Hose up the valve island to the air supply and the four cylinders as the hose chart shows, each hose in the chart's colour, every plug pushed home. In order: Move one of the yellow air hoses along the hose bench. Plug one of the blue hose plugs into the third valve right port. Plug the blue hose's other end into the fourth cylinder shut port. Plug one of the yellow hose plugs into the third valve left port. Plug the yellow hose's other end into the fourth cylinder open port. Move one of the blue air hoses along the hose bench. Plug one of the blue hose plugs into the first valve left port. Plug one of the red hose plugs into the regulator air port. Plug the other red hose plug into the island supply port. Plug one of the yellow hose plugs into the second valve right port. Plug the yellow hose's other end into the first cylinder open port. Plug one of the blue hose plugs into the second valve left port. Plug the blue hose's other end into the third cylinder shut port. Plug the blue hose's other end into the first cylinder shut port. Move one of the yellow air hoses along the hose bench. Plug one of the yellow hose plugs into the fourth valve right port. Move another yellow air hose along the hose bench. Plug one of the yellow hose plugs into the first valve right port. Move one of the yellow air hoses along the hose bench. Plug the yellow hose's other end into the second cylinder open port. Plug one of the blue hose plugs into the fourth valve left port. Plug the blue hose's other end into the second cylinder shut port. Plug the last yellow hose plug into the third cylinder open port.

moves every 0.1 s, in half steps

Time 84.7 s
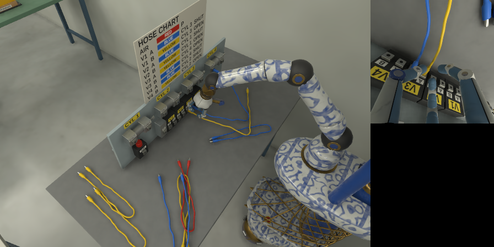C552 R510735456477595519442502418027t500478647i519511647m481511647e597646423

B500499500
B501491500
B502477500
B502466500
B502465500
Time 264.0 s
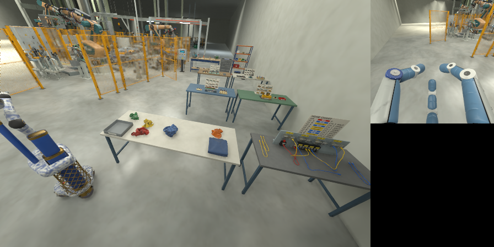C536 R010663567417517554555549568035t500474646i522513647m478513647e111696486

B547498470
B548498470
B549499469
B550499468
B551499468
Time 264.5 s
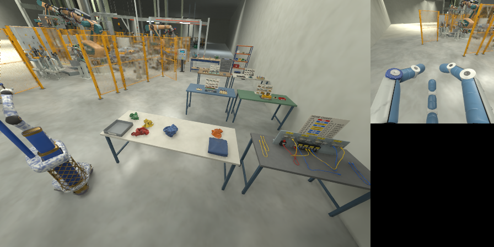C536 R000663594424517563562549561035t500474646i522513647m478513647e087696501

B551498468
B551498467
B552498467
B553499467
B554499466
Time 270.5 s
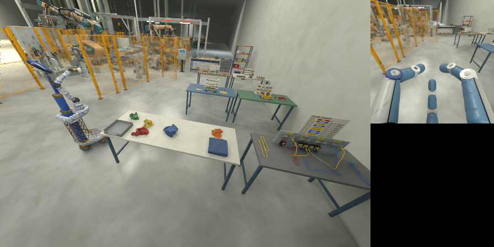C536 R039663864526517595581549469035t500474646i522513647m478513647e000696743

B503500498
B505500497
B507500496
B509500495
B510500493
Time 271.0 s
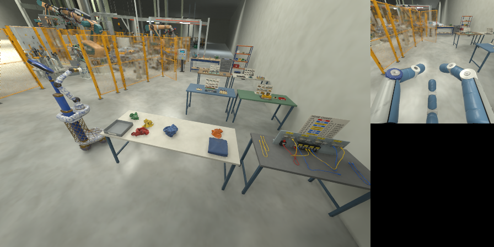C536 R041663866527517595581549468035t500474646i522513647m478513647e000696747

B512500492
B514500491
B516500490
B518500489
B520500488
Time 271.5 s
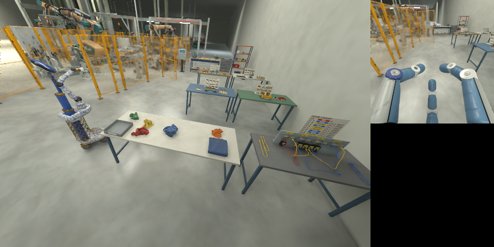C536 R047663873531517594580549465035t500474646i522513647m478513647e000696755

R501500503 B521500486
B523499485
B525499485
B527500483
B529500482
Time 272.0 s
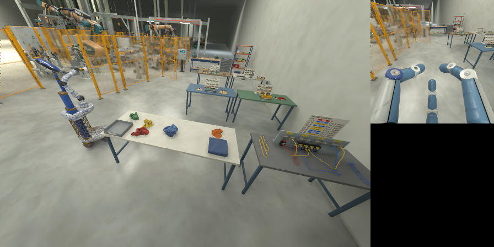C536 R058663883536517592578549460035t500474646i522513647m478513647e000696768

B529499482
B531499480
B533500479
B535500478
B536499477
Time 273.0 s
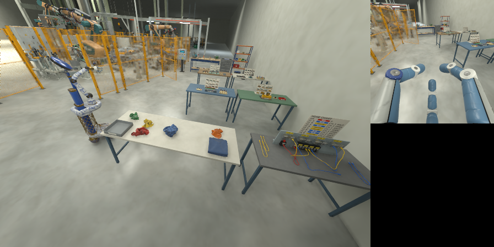C536 R092663910551517584570549448035t500474646i522513647m478513647e014696807

B543499473
B545499472
B547499471
B546499471
B548499470
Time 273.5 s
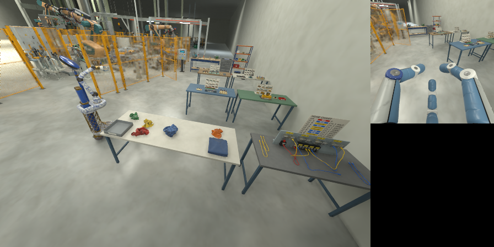C536 R116663923560517578564549440035t500474646i522513647m478513647e027696829

B549498469
B549498469
B551499468
B552499467
B553498467
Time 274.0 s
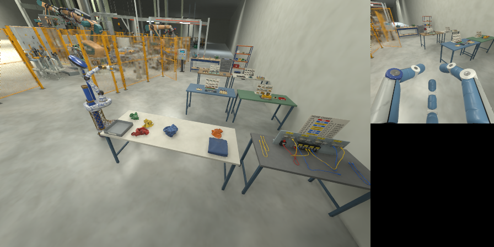C536 R144663935569517570556549433035t500474646i522513647m478513647e045696853

B552498467
B553498466
B553499467
B554499466
B555498465
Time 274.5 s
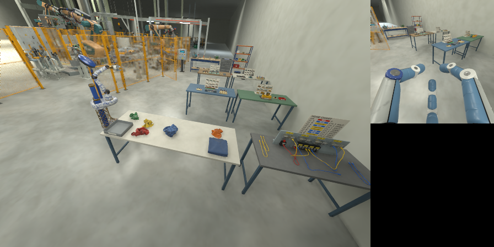C536 R176663944577517561547549427035t500474646i522513647m478513647e066696875

B555498466
B554498466
B555498465
B556498465
B556499465
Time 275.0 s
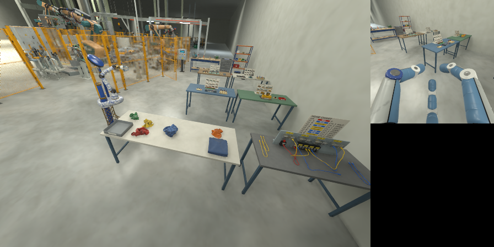C536 R210663949585517550537549421035t500474646i522513647m478513647e092696895

B555499465
B555498465
B555498466
B556498465
B555498465
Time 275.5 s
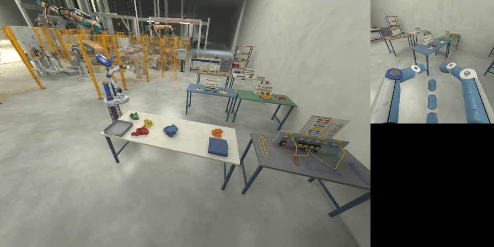C536 R244663949591517538526549417035t500474646i522513647m478513647e120696912

B555498466
B554499466
B553499466
B553498467
B553498467
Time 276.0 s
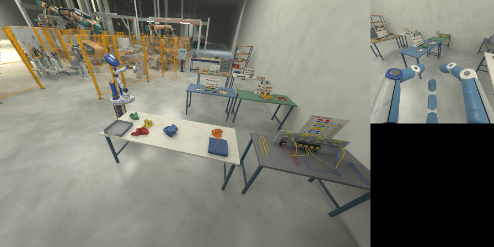C536 R276663946595517526515549414035t500474646i522513647m478513647e149696924

B552498467
B552499467
B551499468
B550498469
B549498469
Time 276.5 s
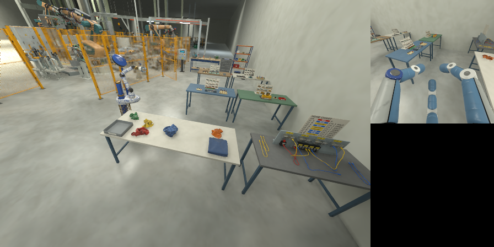C536 R308663938597517514504549413035t500474646i522513647m478513647e178696933

B548499470
B548499470
B545499471
B546499471
B544499472
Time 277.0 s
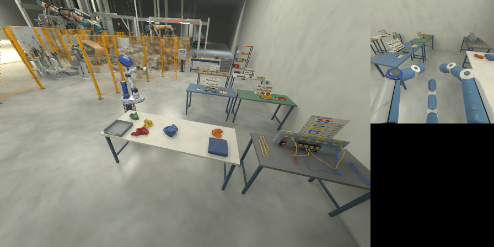C536 R332663928598517504495549413035t500474646i522513647m478513647e205696937

B543499473
B541499474
B541499474
B539499476
B538499477
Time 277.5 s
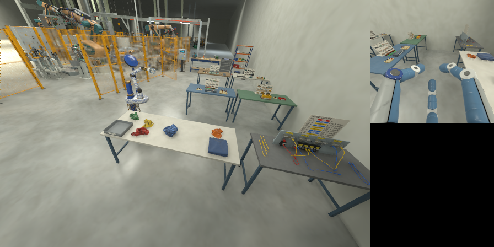C536 R357663916598517493486549414035t500474646i522513647m478513647e229696938

B537499477
B535499478
B533499479
B532500479
B531500480
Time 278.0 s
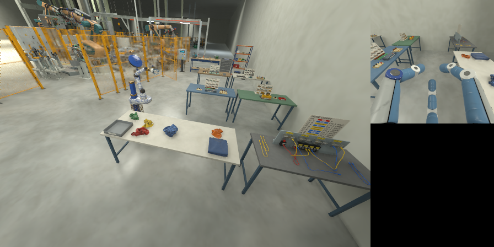C536 R375663904597517485478549416035t500474646i522513647m478513647e250696937

B529499482
B527499483
B525500484
B524500485
B522500486
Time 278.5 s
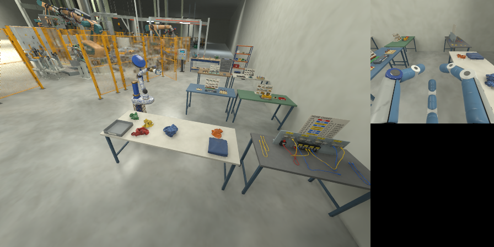C536 R388663895596517479473549417035t500474646i522513647m478513647e265696936

B521500487
B519500488
B517499489
B515499491
B514500492
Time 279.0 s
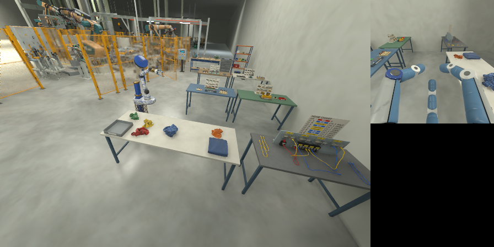C536 R396663887595517475469549418035t500474646i522513647m478513647e276696934

B512500493
B510500494
B507500495
B506500496
B504500497
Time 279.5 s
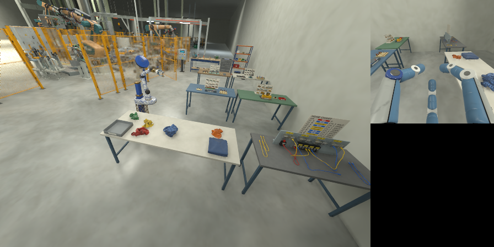C536 R401663884595517473468549419035t500474646i522513647m478513647e281696933

B502500498
hold
hold
hold
hold
B502500500
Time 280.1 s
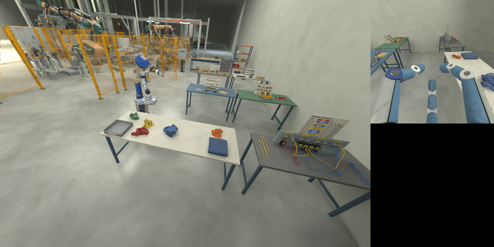C536 R401663883595517472467549419035t500474646i522513647m478513647e282696932

B504500500
B506500500
B508500500
B510501500
B512501500
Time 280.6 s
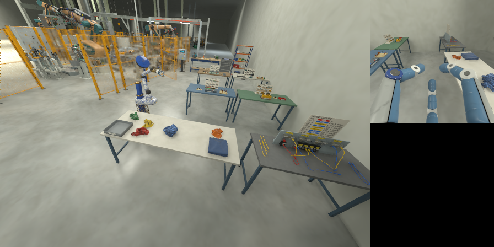C536 R404663882595517472467549419035t500474646i522513647m478513647e285696932

B514501500
B515500501
B517500501
B520501500
B522501500
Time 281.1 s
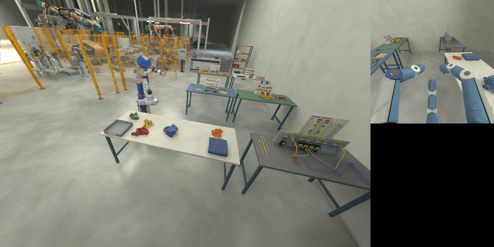C536 R413663880595517472467549419035t500474646i522513647m478513647e294696929

B524501500
B525501500
B528502501
B530502501
B531501500
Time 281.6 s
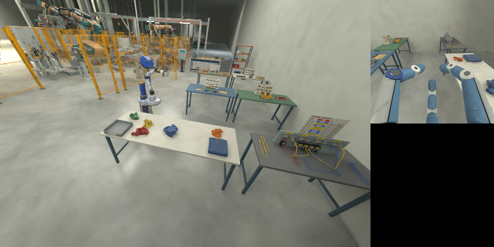C536 R428663877595517473468549419035t500474646i522513647m478513647e308696926

B532501500
B534501501
B536502501
B537502500
B539502500
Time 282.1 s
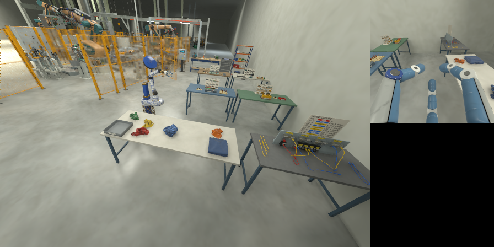C536 R446663873595517473468549419035t500474646i522513647m478513647e327696922

B540502501
B541502501
B543501501
B545501501
B546502500
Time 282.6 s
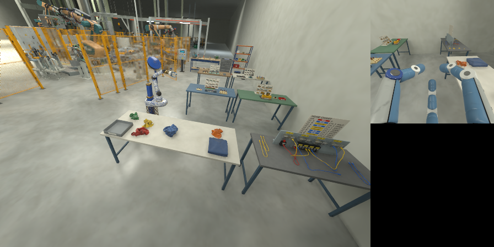C536 R469663867595517473468549419035t500474646i522513647m478513647e349696916

B547503500
B547502501
B548502501
B550502501
B551502501
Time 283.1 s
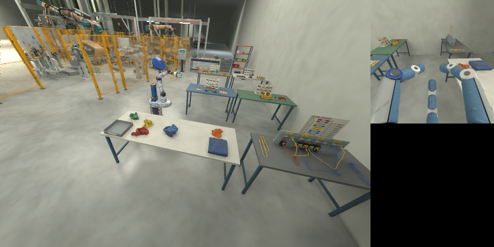C536 R495663862595517473468549419035t500474646i522513647m478513647e375696910

B552502501
B552503500
B553503500
B553502501
B555502501
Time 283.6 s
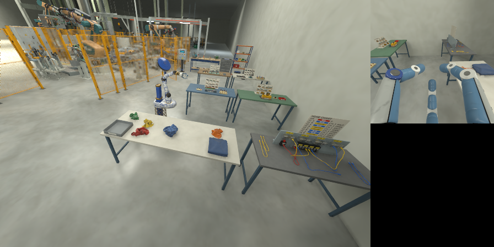C536 R523663856595517473468549419035t500474646i522513647m478513647e403696903

B554502501
B555503501
B555503501
B555502501
B555502501
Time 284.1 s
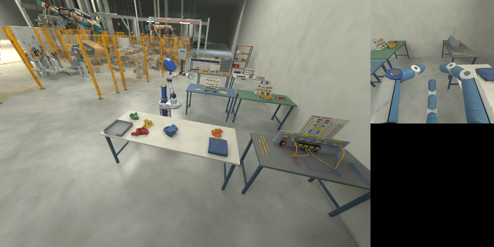C536 R553663849595517474469549419035t500474646i522513647m478513647e432696897

B555502501
B556503501
B555503500
B555502500
B554502501
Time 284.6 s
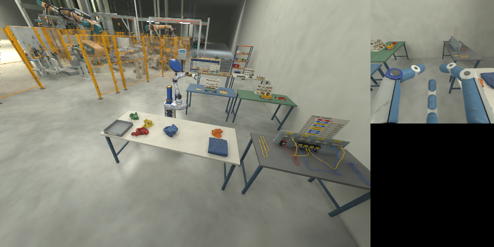C536 R582663843595517474469549419035t500474646i522513647m478513647e462696890

B555502501
B554502501
B553503501
B553503501
B553502501
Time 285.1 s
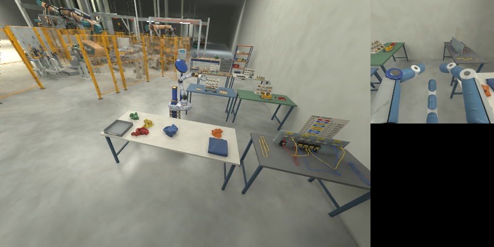C536 R611663837595517474469549418035t500474646i522513647m478513647e491696883

B552502501
B551502500
B550502500
B549502501
B547502501
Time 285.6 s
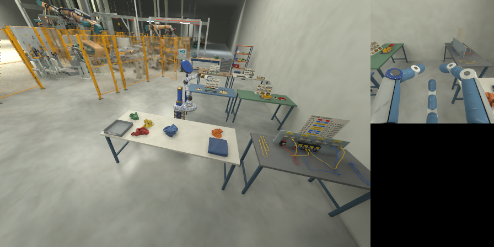C536 R639663831595517475469549418035t500474646i522513647m478513647e518696877

B547502501
B546502501
B545502501
B544502500
B542502500
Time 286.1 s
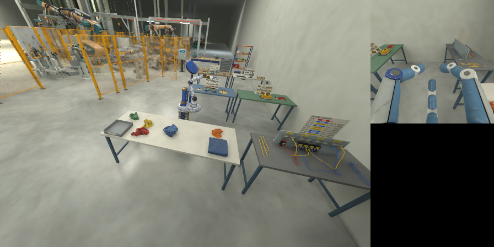C536 R663663826595517475470549418035t500474646i522513647m478513647e542696872

B541502501
B539502501
B537502500
B537502500
B535501501
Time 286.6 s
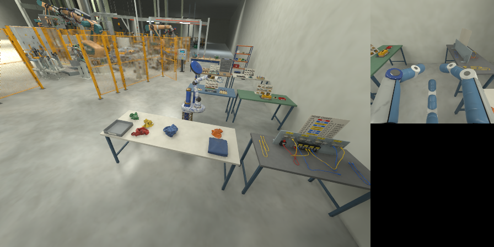C536 R684663821595517475470549418035t500474646i522513647m478513647e563696867

B532501501
B530501500
B530501500
B528501501
B526502501
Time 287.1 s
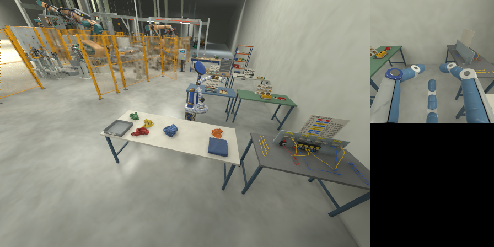C536 R701663818595517475470549418035t500474646i522513647m478513647e580696864

B524501500
B522501500
B520501500
B519501500
B517501500
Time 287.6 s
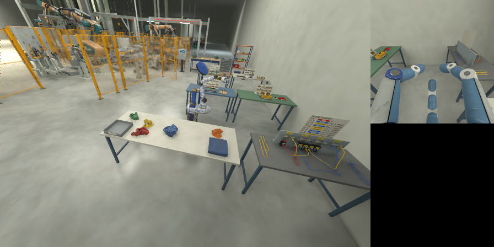C536 R712663816595517475470549418035t500474646i522513647m478513647e591696861

B514501500
B512500501
B510500501
B508500500
B506500500
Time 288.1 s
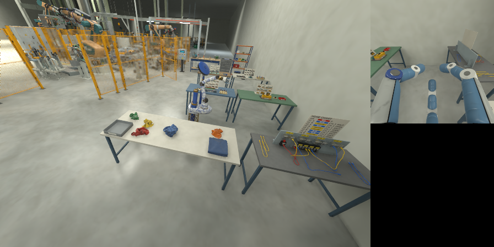C536 R719663814595517475470549418035t500474646i522513647m478513647e598696860

B504500500
hold
B501500500
B502501500
B504501500
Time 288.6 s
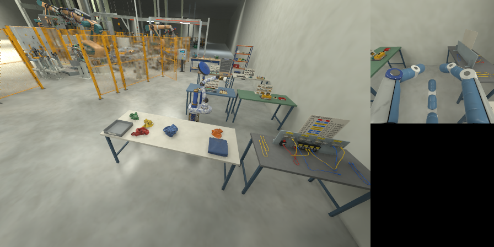C536 R720663814595517475470549418035t500474646i522513647m478513647e599696860

B506500500
B508500500
B510500500
B512500500
B514501500
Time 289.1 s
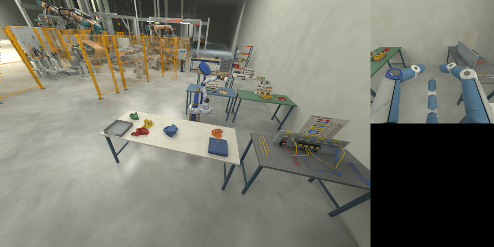C536 R725663813595517475470549418035t500474646i522513647m478513647e604696859

B516501500
B518501500
B520501500
B522501501
B523501501
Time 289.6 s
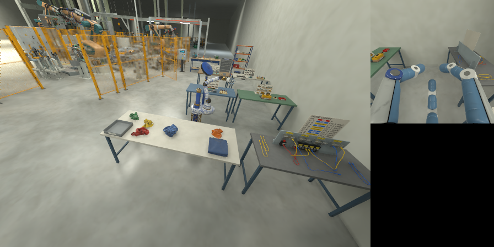C536 R735663811595517476470549418035t500474646i522513647m478513647e614696857

B525501500
B527501500
B529501500
B531501500
B532501500
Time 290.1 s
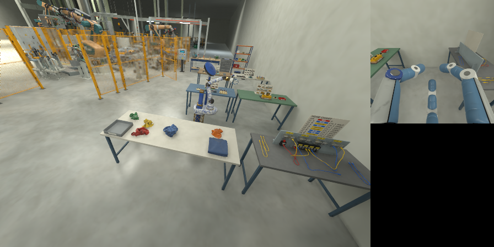C536 R750663808595517476470549418035t500474646i522513647m478513647e629696854

B534502501
B535502501
B537501500
B538501500
B540502501
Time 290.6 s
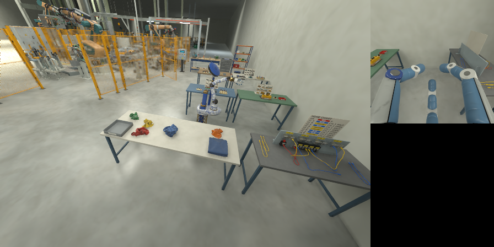C536 R769663804595517476470549418035t500474646i522513647m478513647e648696849

B541502501
B542502500
B544502500
B546502500
B546502501
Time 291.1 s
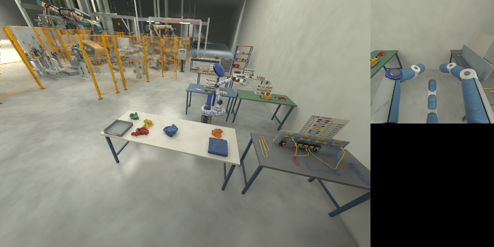C536 R793663800595517476470549418035t500474646i522513647m478513647e671696845

B547502501
B548502500
B550502500
B550502501
B550502501
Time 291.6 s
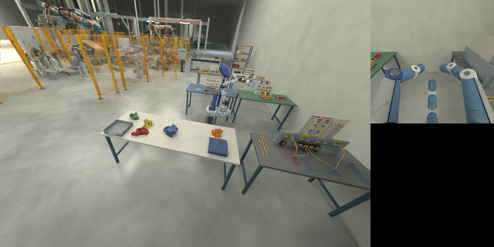C536 R816663795596517476471549418035t500474646i522513647m478513647e697696839

B552502500
B553502500
B553502501
B553502501
B555502501
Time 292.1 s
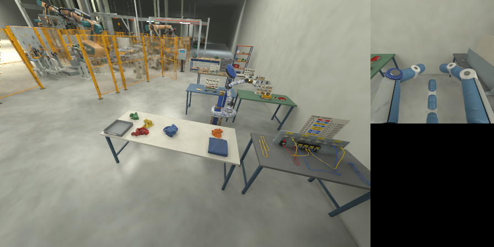C536 R847663789596517476471549418035t500474646i522513647m478513647e726696833

B554502500
B555503500
B555503501
B556502501
B555502500
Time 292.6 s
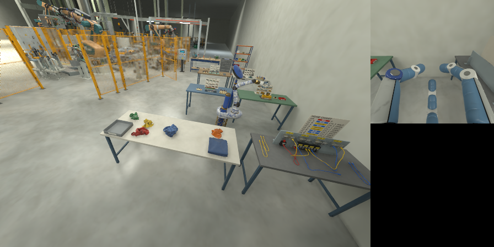C536 R877663783596517477471549418035t500474646i522513647m478513647e755696827

B556502500
B555503501
B555503501
B555502501
B556502501
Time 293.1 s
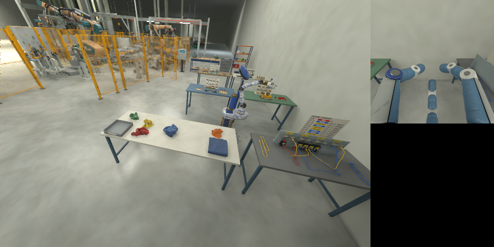C536 R907663778596517477471549418035t500474646i522513647m478513647e785696822

B554502500
B553502500
B553502501
B553502501
B553502500
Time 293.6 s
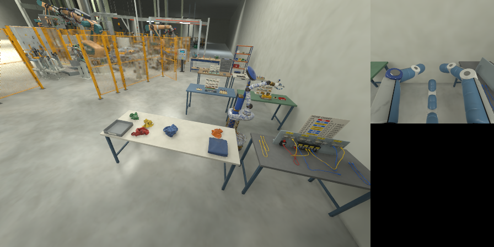C536 R933663773596517477471549418035t500474646i522513647m478513647e814696816

B552503500
B551503501
B550502501
B550502500
B548502500
